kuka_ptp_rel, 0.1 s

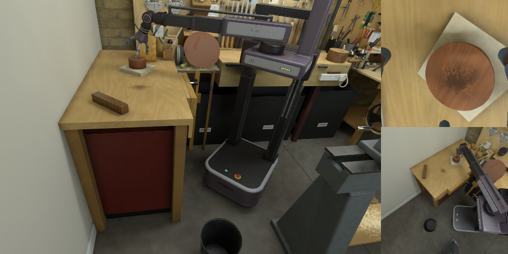R joints 67 155 155 -4 -65 -170, 362 -796 1034, 10 -42 -90, -21 88 -43, 142, tips 0 -82 147, 71 41 147, -71 41 147. Torso joints 776. Camera 1399 348 1473, -70 -44 -57, -58 82 7

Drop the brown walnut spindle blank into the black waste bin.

PTP_REL {A1 -0.40, A2 -0.9, A3 -0.9, A4 -0.10, A5 0.25, A6 1.29}
SET_thumb({thumb_x 0.0, thumb_y 1.0, thumb_z 0.0})
SET_index({index_x -0.9, index_y -0.5, index_z 0.0})
SET_middle({middle_x 1.0, middle_y -0.3, middle_z -0.5})
